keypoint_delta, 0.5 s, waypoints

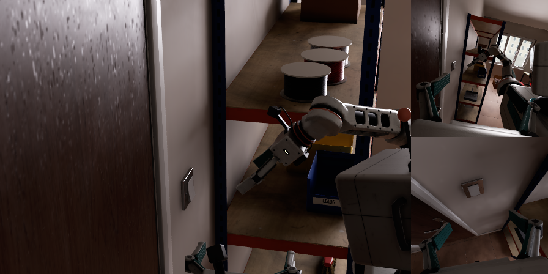R 92 748 1508, -67 70 23, 33 0 94, 144. L 58 643 1002, 22 7 97, 97 0 -22, 144. Camera 2044, -1 39 92, 100 2 0

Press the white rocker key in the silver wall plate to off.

done
